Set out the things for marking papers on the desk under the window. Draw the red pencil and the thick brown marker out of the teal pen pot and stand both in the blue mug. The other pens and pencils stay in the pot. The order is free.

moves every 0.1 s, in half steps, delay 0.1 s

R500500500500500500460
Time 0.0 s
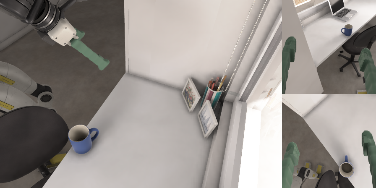C547 R473601382540580544560513421124e375528312 L437585526535537414407521471124e356598623

R508506502500502500460
R523514509500504500460
R544526517500508500460
R564538522499512502460
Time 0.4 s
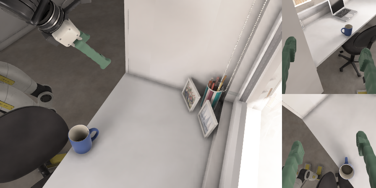C547 R477603383541580543558513420098e379529311 L437585526535537414407521471124e356598623

R580548526499516502460
R587554530500518500460
R588554531500520500460
R585550529498520499466
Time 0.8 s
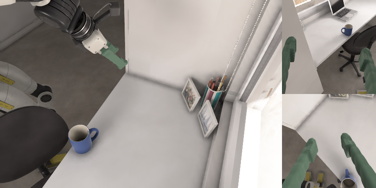C547 R494614389545581538549514414041e402534309 L437585526535537414407521471124e356598623

R577544527498518499500
R567536524498518499500
R559532521498518499500
R556530519500518500500
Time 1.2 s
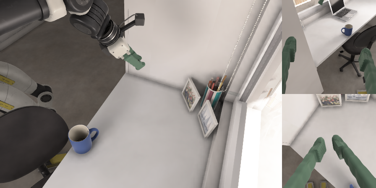C547 R510623395549581532537514408014e426552311 L437585526535537414407521471124e356598623

R559530519500520500500e579614542
R564530522497522501500e580594550
R569530525497524501500e582574562
R575528526497530501500e584560573
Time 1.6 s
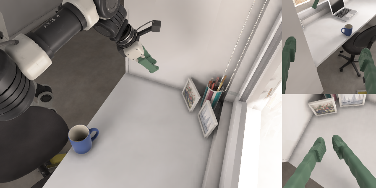C547 R523629399552582525523514404014e443575319 L437585525535537414407521471124e356598623

R574528528497534501500e585536580
R567522524497534501500e573502569
R559514519497534501500e564476561
R554510515498534499500e558466560
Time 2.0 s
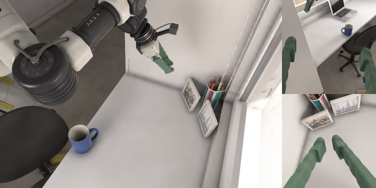C547 R538635405555583511499514401014e459583334 L437585526535537414407521471124e356598623

R552508514498534499500e556456563
R554512515497536501500e556456570
R560514517499538502500e556460582
R564518522499538502500e552470589
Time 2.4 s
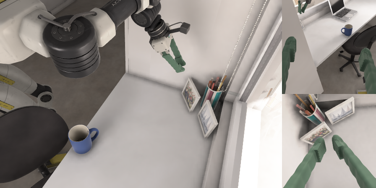C547 R549637408555583495473512404014e472575348 L437585526535537414407521471124e356598623

R566522523499536502500e549472599
R567528524497534501500e542470602
R567532524497530501500e536474607
R565532524500526500500e529480608
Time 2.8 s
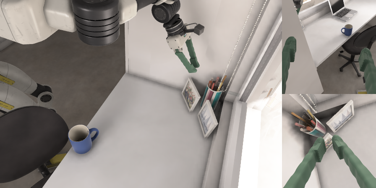C547 R564643413550584480449511415014e482568369 L437585526535537414407521471124e356598623

R557530522500522500500e520492600
R546526516500516500500
R532520512500510500500
R517516507
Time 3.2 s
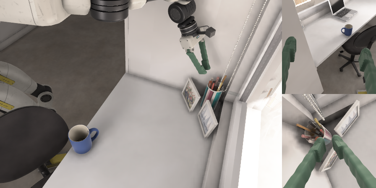C547 R576648417546584473437510423014e487566391 L437585526535537414407521471124e356598623

hold
R500504500501500498500
hold
R500502500
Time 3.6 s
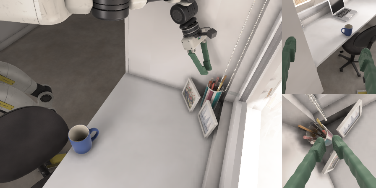C547 R577650418546584472436511424014e487567395 L437585526535537414407521471124e356598623

hold
hold
R500502500
hold
hold
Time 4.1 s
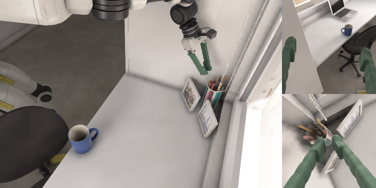C547 R577650418546584473436511424014e487567395 L437585526535537414407521471124e356598623

R502500501
hold
hold
R512502495498500499500
R529506490497500498500
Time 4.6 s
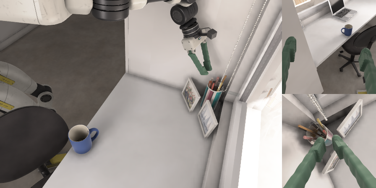C547 R577650418546584473436511424014e487567395 L437585526535537414407521471124e356598623

R545514487498500496500
R553518485498502496500
R545524487498500496500
R525534494498500496500
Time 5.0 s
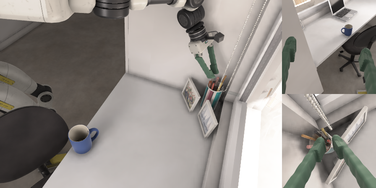C547 R586653415547583471436510424014e487570405 L437585526535537414407521471124e356598623

R510540499
R503538502
R502530501
R502526501
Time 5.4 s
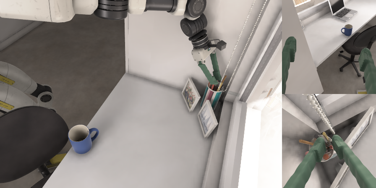C547 R589660414548582470436510424014e486577412 L437585526535537414407521471124e356598623

R502518501
R500510500
hold
hold
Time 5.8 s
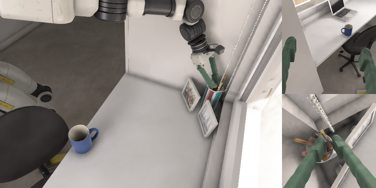C547 R589664415549582470436510424014e485580415 L437585526535537414407521471124e356598623

R500500500500500500486
hold
hold
hold
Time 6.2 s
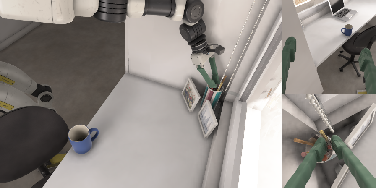C547 R589664414549582470436510424006e485580414 L437585526535537414407521471124e356598623

hold
hold
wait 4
R499498502
hold
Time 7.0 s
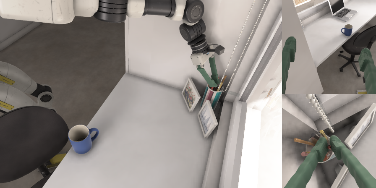C547 R589664414549582470436510424005e485580414 L437585526535537414407521471124e356598623

hold
hold
R500484500
R500464500
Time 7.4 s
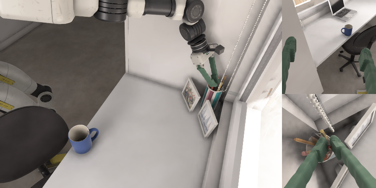C547 R589664415549582470436510424005e485579414 L437585526535537414407521471124e356598623

R498440499
R497422498499500497500
R494406499500500496500e507434449
R489400498500500496500e502430450
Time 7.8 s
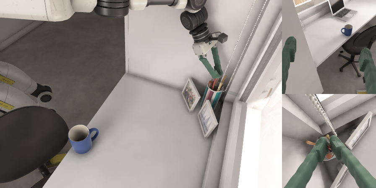C547 R589650415550581470436511424005e487571407 L437585526535536414407521471124e356598623

R483396497500500496500
R478402494501498494500
R463432485502494497500
R445460475500492500500
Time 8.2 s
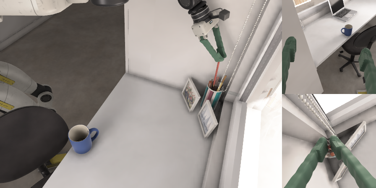C547 R584628414555579471438515423005e487557394 L437585526535536414407521471124e356598623

R437478470501488503500
R431488468501482505500
R424496467501480505500
R417500463501476505500
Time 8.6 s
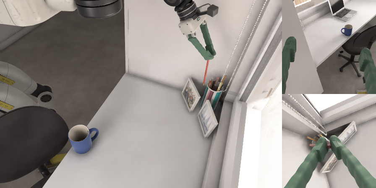C547 R570624407557579478447515417005e483554373 L437585526535536414407521471124e356598623

R411504459500470507500e446488387
R404508457502468508500e436478385
R400512457502468508500e425488391
R400512457502468508500e422512393
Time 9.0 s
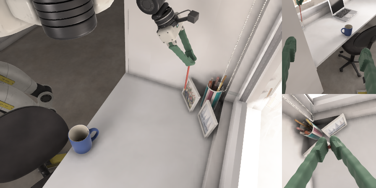C547 R551624398558581490465514407005e471552349 L437585526535536414407521471124e356598623

R402512458502468508500e413528400
R404510457502468508500e406532407
R402512458502466508500e400538413
R402508458503468506500
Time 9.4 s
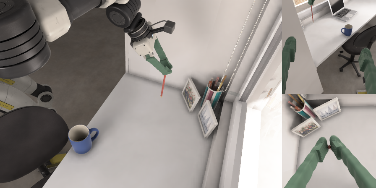C547 R530626389555583504487514402005e453556327 L437585526535536414407521471124e356598623

R402508458501468505500
R403510456500468507500
R404508457502468508500
R403508459503468506500
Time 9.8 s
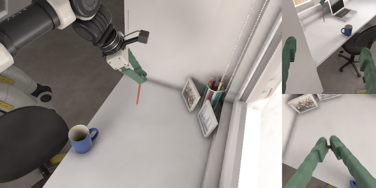C547 R509627380549585517510515402005e430566312 L437585526535536414407521471124e356598623

R402508458501468505500e378528467
R401512455501470505500e377502476 Le499498502
R401514455500472507500e376484482
R406518458501474505500e380472494
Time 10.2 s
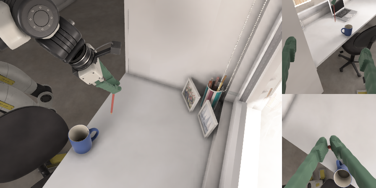C547 R487630371541587528531516406005e403571304 L437585526535537414407521471124e356598623

R412522460501476505500e389480499
R425524465502480504500e410496507
R444522474501486503500e434508505
R460520481501492503500e456502507
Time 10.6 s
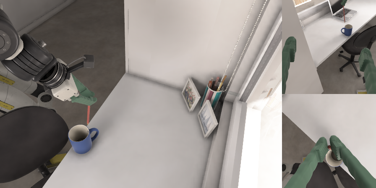C547 R470634363534587535545518412005e380568304 L437585526535537414407521471124e356598624

R475514487501496503500e470498503
R487508495e487502502
hold
hold
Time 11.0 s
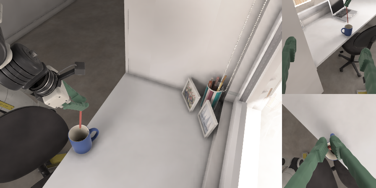C547 R465637360532587537547519414005e372569305 L437585526535537414407521471124e356598624

hold
R500516500
R498536499
R498560499
